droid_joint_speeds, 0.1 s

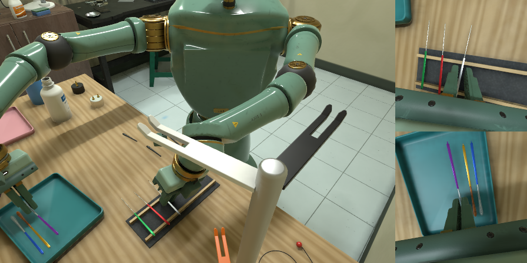R joints 120 49 -112 50 -90 91 -89, 680 -453 37, 12 21 -97, 85 -53 -1, 4. L joints 111 -12 -97 42 134 -81 114, 636 -144 23, -3 -39 -92, -67 69 -27, 13. Torso joints 124. Camera 984 -58 534, -76 -3 -65, -4 100 0

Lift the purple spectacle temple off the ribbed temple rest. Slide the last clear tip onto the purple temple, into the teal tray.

[-0.10, -0.01, 0.02, -0.03, 0.03, -0.08, 0.00, 1.00, -0.01, -0.01, 0.00, -0.03, 0.00, -0.01, -0.01, 0.88, 0.000]
